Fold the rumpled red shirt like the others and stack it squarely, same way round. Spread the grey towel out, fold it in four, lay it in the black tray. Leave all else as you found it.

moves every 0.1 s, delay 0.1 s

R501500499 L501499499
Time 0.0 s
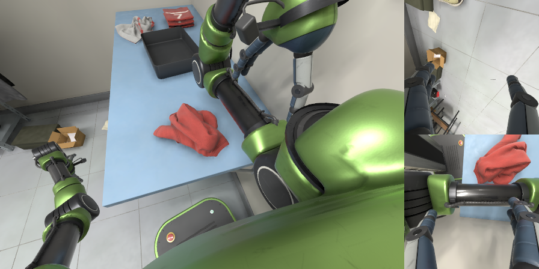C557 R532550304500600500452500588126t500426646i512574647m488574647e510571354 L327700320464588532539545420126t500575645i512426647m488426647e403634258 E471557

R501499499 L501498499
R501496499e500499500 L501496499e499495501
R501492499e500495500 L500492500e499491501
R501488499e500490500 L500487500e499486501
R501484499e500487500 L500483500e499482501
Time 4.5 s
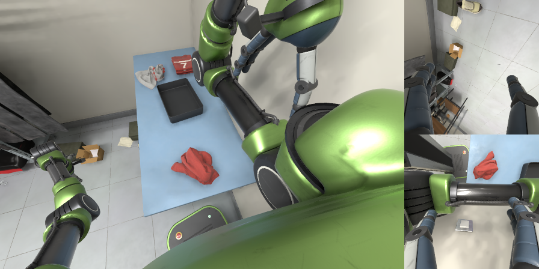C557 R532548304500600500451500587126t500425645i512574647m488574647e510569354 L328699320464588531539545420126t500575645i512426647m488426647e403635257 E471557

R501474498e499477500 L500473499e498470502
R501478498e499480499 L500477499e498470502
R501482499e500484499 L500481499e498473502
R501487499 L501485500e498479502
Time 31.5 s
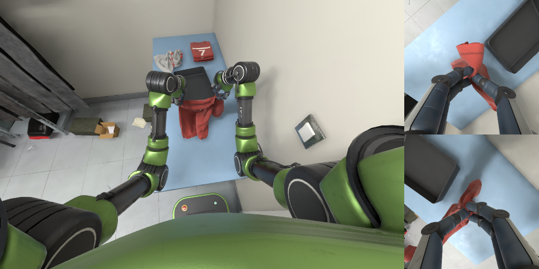C563 R524644378497598520583514446000t500488642i512499644m488499645e550648292 L476644370496598521556485581000t500508645i512495647m488495647e455646278 E492562

hold
hold
hold
hold
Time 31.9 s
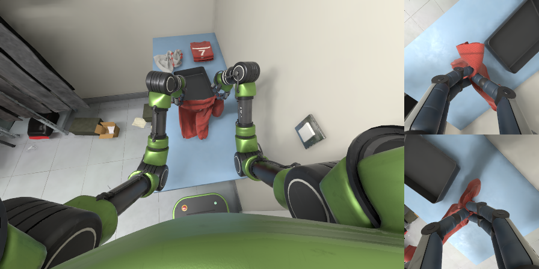C563 R524644378497598520583514446000t500488642i512499644m488499645e550648291 L476644370496598521556485581000t500508645i512495647m488495647e455646278 E492562

hold
hold
hold
hold
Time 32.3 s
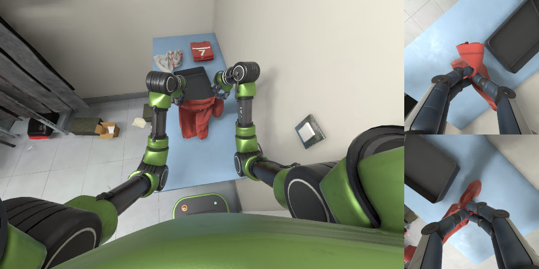C563 R524644378497598520583514446000t500488642i512499644m488499645e550648291 L476644370496598521556485581000t500508645i512495647m488495647e455646278 E492562

hold
hold
hold
hold
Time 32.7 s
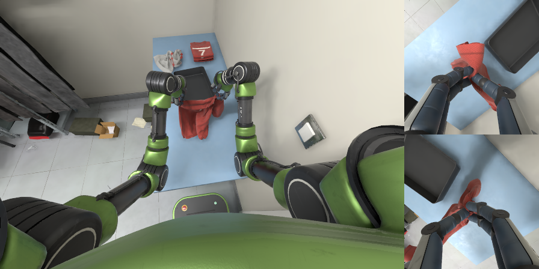C563 R524644378497598520583514446000t500488642i512499644m488499645e550648291 L476644370496598521556485581000t500508645i512495647m488495647e455646278 E492562

hold
hold
hold
hold
R500496499 L500497499
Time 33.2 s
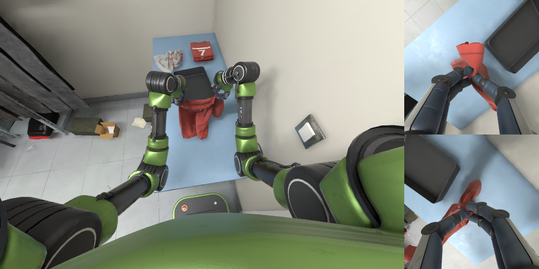C563 R524644378497598520583514446000t500488642i512499644m488499645e550648291 L476644370496598521556485581000t500508645i512495647m488495647e455646278 E492562

R500491499e500492501 L500492499e500492501
R500484499e500484501 L500484499e499484501
R500476498e500476501 L500476499e499476501
R500469498e499472503 L499469498e500472503
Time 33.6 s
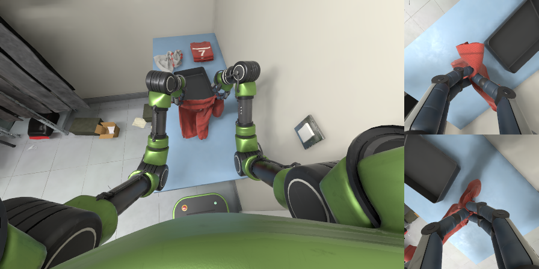C563 R525644378497598520583514446000t500488642i512499644m488499645e550647292 L476644370496598521556485581000t500508645i512495647m488495647e455646278 E492562

R500466498e499470504 L499466498e500470504
R500467499e499470504 L499467498e500470503
R500470499e499471502 L500469499e500471502
R500471499e499472501 L500471499e500471502
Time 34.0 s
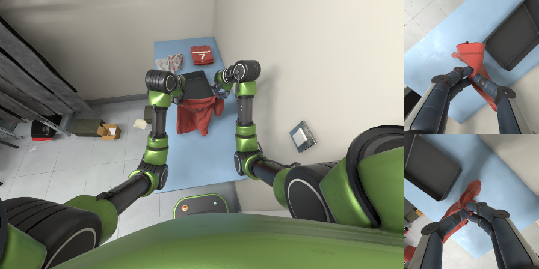C563 R525643378497598520583514446000t500488642i512499644m488499645e550646292 L475642370496598521556485581000t500508645i512495647m488495647e455645279 E492562

R500471499e499472501 L500471499e500472502
R499472499e499472501 L500473499e500472501
R499472499e499472501 L500473499e499472501
R499473499e499472500 L500473499e499472500
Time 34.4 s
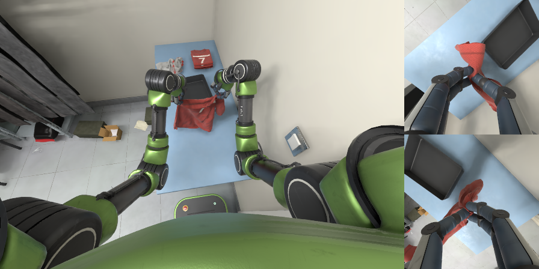C563 R525642378497598520583514446000t500488642i512499644m488499645e550646292 L476642370496598521556485581000t500508645i512495647m488495647e455644279 E492562

R500472498e500472501 L500471499e499471501
R500472498e500472501 L499471498e499471501
R500471498e500472501 L499471498e499472501
R500471499e499472501 L499472498e499472501
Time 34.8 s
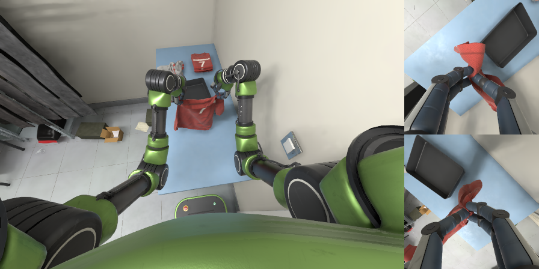C563 R525643378497598520583514446000t500488642i512499644m488499645e550647292 L476642370496598521556485581000t500508645i512495647m488495647e455646279 E492562

R500473499e500472500 L500474499e499472500
R500478499e500473497 L500478499e499473498
R500485499e500481497 L500485499e499481498
hold
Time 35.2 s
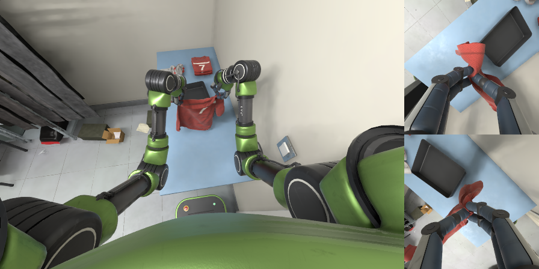C563 R525644378497598520583514446000t500488642i512499644m488499645e550647291 L476643370496598521556485581000t500508645i512495647m488495647e455645278 E492562

R499497498
hold
hold
hold
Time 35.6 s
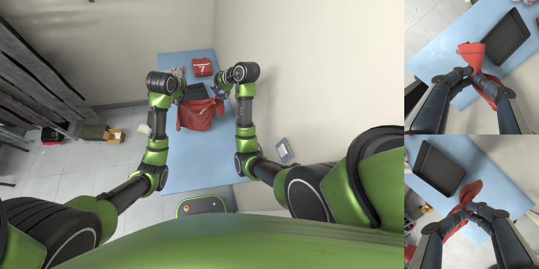C563 R525644378497598520583514446000t500488642i512499644m488499645e550648291 L476644370496598521556485581000t500508645i512495647m488495647e455646278 E492562

hold
hold
hold
hold
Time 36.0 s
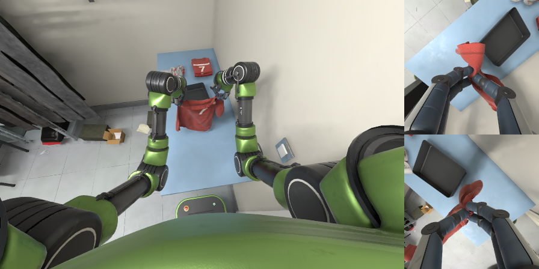C563 R524644378497598520583514446000t500488642i512499644m488499645e550648291 L476644370496598521556485581000t500508645i512495647m488495647e455646278 E492562

R500499499
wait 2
L499499499
R497499501 L497499501
R494499504 L493499504
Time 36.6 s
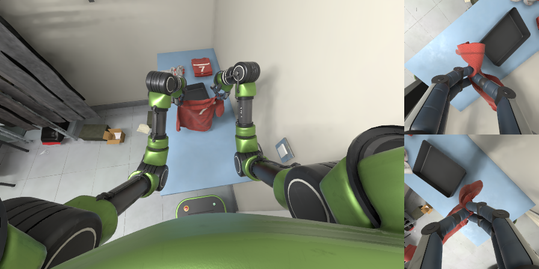C563 R525644378497598520583514446000t500488642i512499644m488499645e550648291 L475644370496598521556485581000t500508645i512495647m488495647e455646278 E492562

R489499509 L488500509
R485500514 L483500513500500499500
R480501518 L478502518
R477502521 L474503522
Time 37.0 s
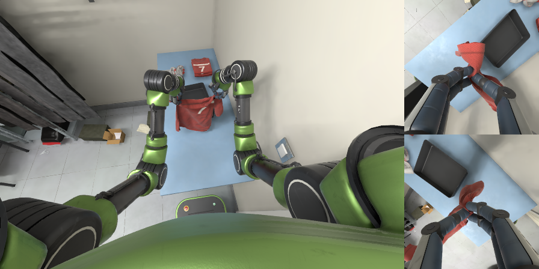C563 R521644381497598520583514446000t500488642i512499644m488499645e548646295 L472644374496598520556485581000t500508645i512495647m488495647e453645281 E492562

R474503523 L472506523
R474504523 L471507523
R474507522 L471510522
R475509520 L471514520
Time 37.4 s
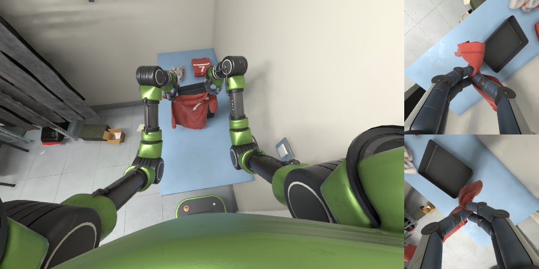C563 R513646389497598520583513446000t500488642i512499644m488499645e545643299 L463646381497598520556485581000t500508645i512495647m488495647e450643284 E492562

R478513516 L473519514
R481517510 L475524509
R488523503 L481530502
R492527498 L487534497
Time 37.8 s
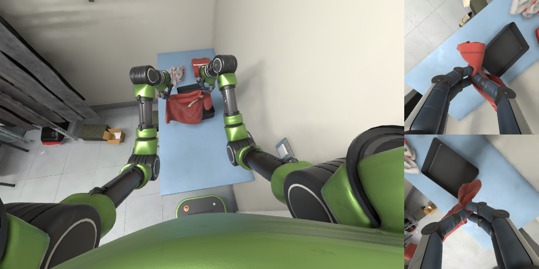C563 R507650394497598520583513446000t500488642i512499644m488499645e542641301 L455652386497598520556485581000t500508645i512495647m488495647e447643285 E492562

R497530495 L493536494
R499532493 L495537492
R500532492 L496537491
R500534490 L497537490500500500500
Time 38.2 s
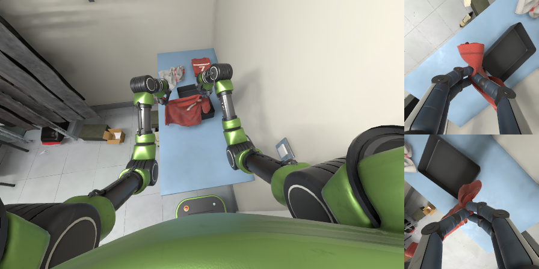C563 R505660393497598520583514446000t500488642i512499644m488499645e543644296 L452665385497598520556485581000t500508645i512495647m488495647e446646278 E492562

R500534487500500500500 L497536487
R501533482499500500500 L499534483499501499500
R502531478 L500532478
R503529474499500500500 L502529476499501500500
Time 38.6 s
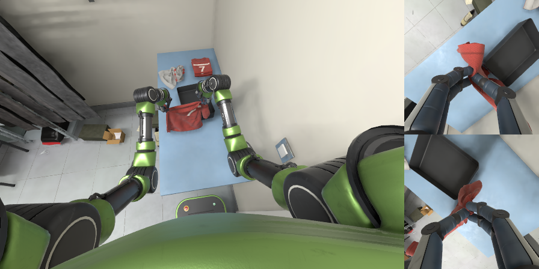C563 R505672389497598519583513446000t500488642i512499644m488499645e545648289 L451677381497598520556485581000t500508645i512495647m488495647e445650271 E492562

R503527472499500499500 L503526473499501500500
R504526470 L504524472498501500500
R505525469498500500500 L505523471498501500500
R505524469 L505522471
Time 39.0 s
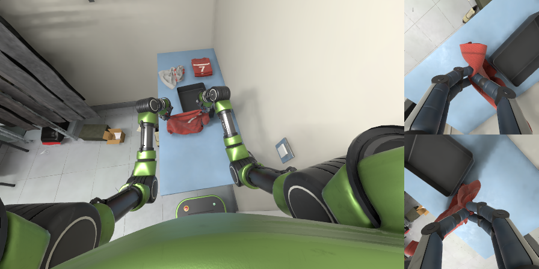C563 R506680382498598519583512446000t500488642i512499644m488499645e546651282 L452684374498598519557486581000t500508645i512495647m488495647e446652265 E492562

R505523468498500500500 L506520470499501500500
R506522468 L506520469499501500500
R506522467 L506519469498501500500
R506521467499500500500 L506519469
